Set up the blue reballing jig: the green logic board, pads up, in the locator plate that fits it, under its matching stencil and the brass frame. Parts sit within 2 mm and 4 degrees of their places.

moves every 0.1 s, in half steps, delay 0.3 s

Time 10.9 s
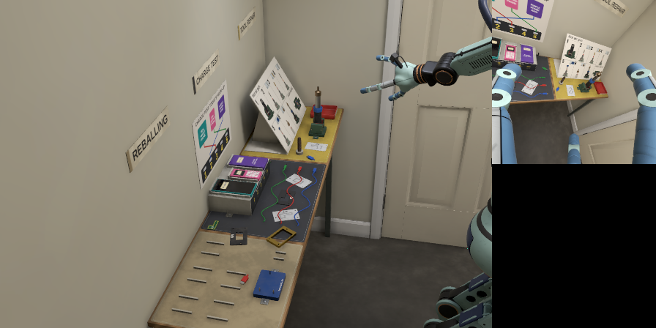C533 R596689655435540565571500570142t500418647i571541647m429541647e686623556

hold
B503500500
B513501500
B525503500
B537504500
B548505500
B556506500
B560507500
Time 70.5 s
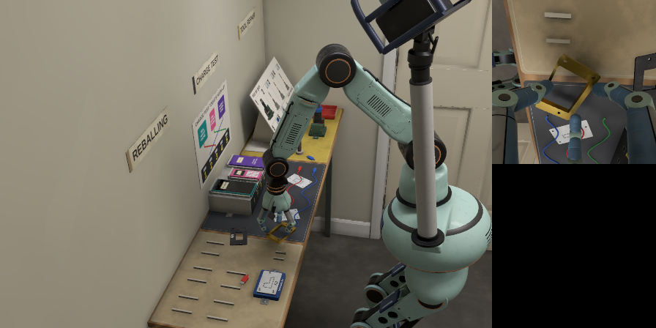C533 R505784591499600500426499567057t500461647i529520647m471520646e552648596

R479490396498474500500
R479494396498474500500
R478500398498474500500
R478508402498476500500
R483516419500480500500
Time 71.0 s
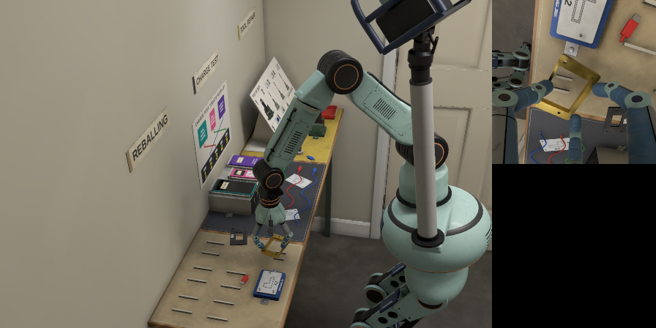C533 R499778564499600501412499548057t500461647i529520647m471520646e552649583

R489522438500484500500
R493522463
R496518485498496502500
R499510496
hold
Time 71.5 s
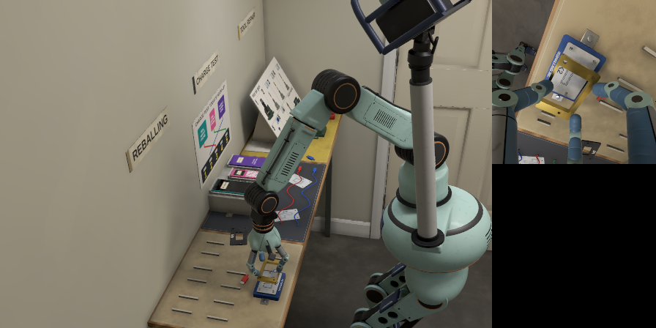C533 R494781540500600501404499529057t500461647i529520647m471520646e547657570

hold
hold
R498502502
R498506502498500500500
R498508500
R498510500
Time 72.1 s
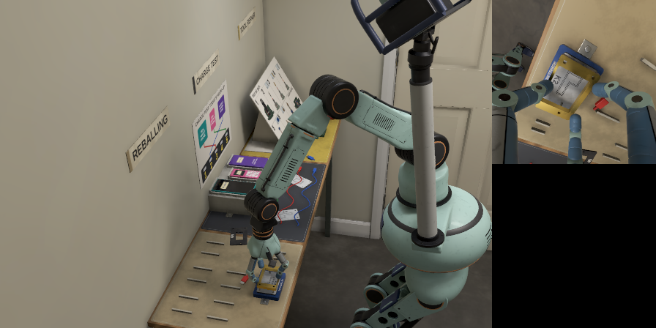C533 R494784538499600500404499527057t500461647i529520647m471520646e546658569

R500510500
R500510500
R500510500
R500506500
R500504500
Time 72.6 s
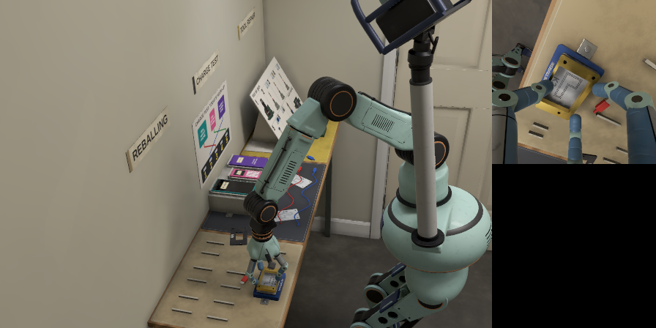C533 R493786538499600499404499527057t500461647i529520647m470520646e545660569

hold
hold
Ri495494498
Rt500506499i499496499m501497499
Rt500499500i505500500m495500500
Rt500495500i509502500m491502500
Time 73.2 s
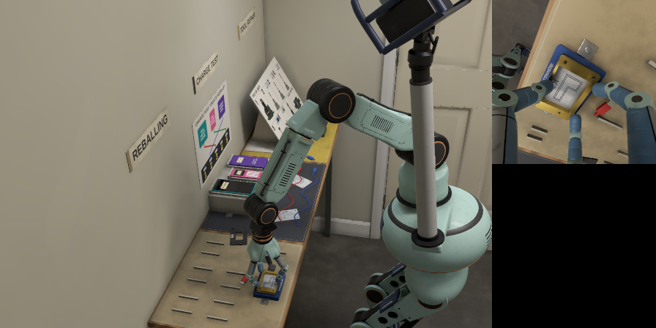C533 R493788538499600499404499527057t500461647i529520646m470520646e544661568

Ri510503500m490503501
Rt500495500
Rt500498500m498501500
hold
hold
hold
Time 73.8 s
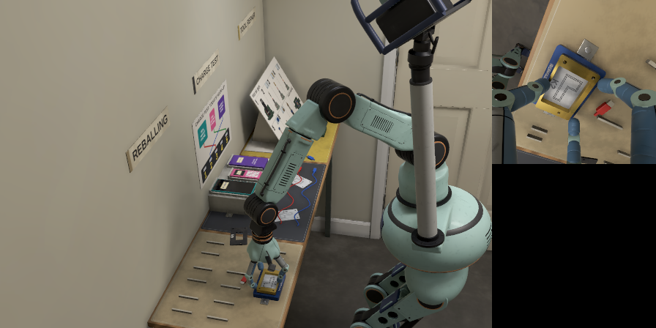C533 R493788538499600499404499527073t500455647i538522646m461522647e544661568

R500488500t500488500i510506500m489506500
R500474500t500480500i517510500m482510500
R502460500496500501500
R506448503491500505500
R513436508482502512500
R519430511473502520500m499501500
R523430511476502529500
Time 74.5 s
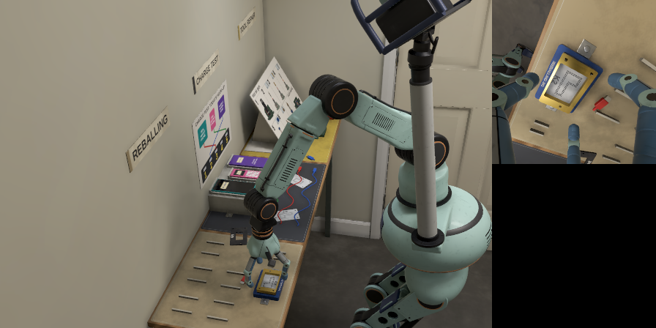C533 R494783538498600498404499528106t500438647i552530647m447530647e547658570

R523438511481504532500
R523448509485504532500
R523456509485504532500
R521466507488502531500
R517476509490502527500
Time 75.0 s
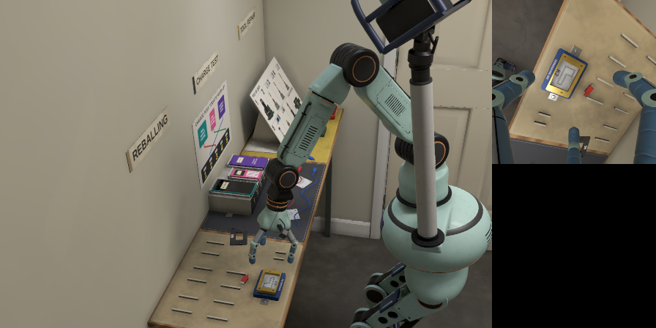C533 R498765540477595480406484531113t500436647i556532646m444532647e563640581

R512486504491502519500
R508490501494502513500
R504496501
hold
hold
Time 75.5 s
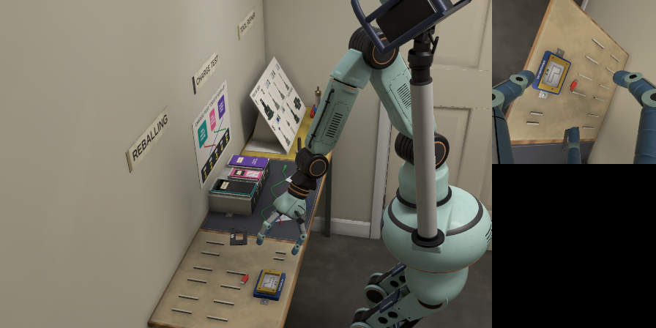C533 R502756542453583471414464536113t500435647i556532646m444532647e574632586

hold
hold
hold
hold
hold
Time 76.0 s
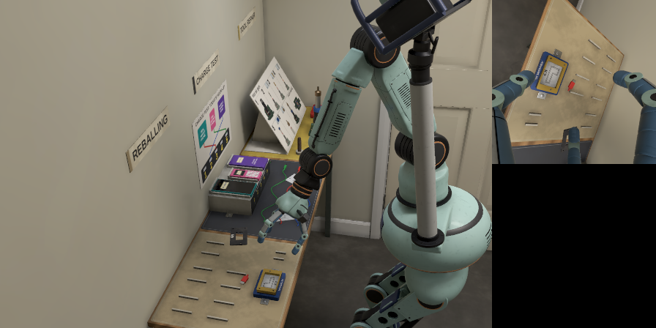C533 R502755542451582470415462537113t500435647i556532646m444532647e575632586

hold
hold
hold
hold
hold
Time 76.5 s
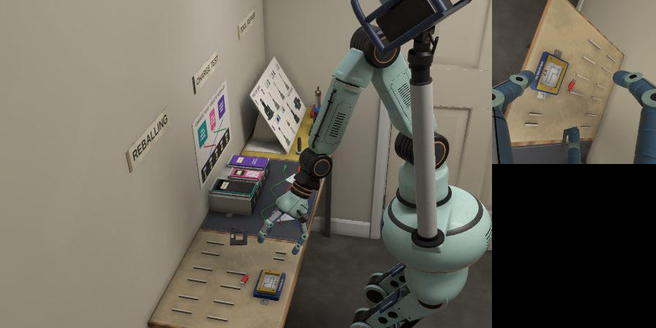C533 R502755542451582470415462537113t500435647i556532646m444532647e575632586

done
